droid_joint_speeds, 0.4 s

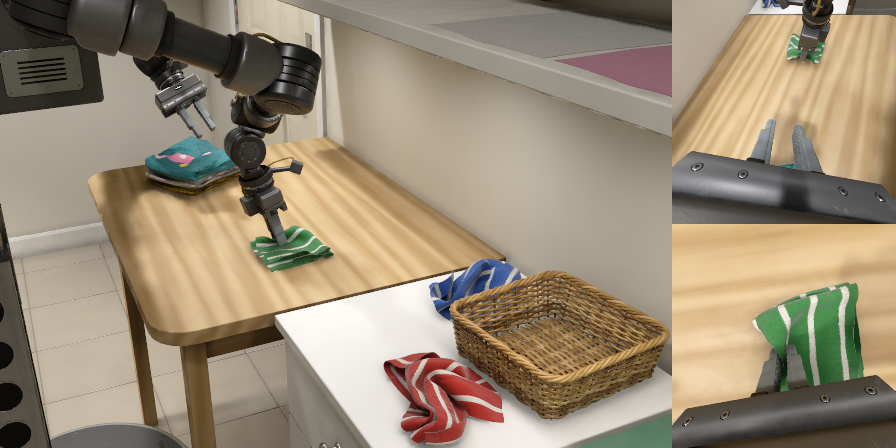R joints 67 7 -113 92 -68 -39 -8, 452 -88 17, 26 -7 -96, 4 -100 9, 10. L joints 55 68 -91 131 -24 -20 37, 394 219 178, 34 -61 -72, -94 -13 -33, 25. Torso joints 864. Camera -36 -1467 691, 37 83 -40, 91 -42 -2

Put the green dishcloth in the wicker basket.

[0.00, 0.02, 0.00, 0.02, 0.00, -0.01, 0.00, 0.95, 0.00, 0.00, 0.00, 0.00, 0.00, 0.00, 0.00, 0.77, 0.000]
